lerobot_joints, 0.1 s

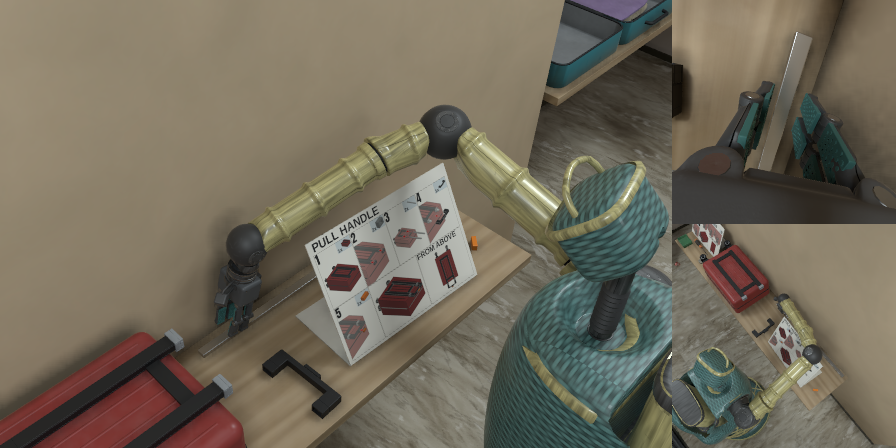R joints 110 1 69 86 -72 -61 -12, 729 282 56, 12 18 -98, 99 -1 12, 33. Torso joints 438. Camera -233 929 1412, 51 -52 -68, -70 -71 1
{"j1.pos": 110.4, "j2.pos": 1.4, "j3.pos": 68.7, "j4.pos": 85.5, "j5.pos": -71.6, "j6.pos": -60.8, "j7.pos": -11.7, "grip.pos": 30, "t1.pos": 437.8}

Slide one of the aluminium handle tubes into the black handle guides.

{"j1.pos": 109.3, "j2.pos": 1.0, "j3.pos": 67.7, "j4.pos": 85.0, "j5.pos": -72.6, "j6.pos": -59.6, "j7.pos": -11.9, "grip.pos": 30, "t1.pos": 437.4}
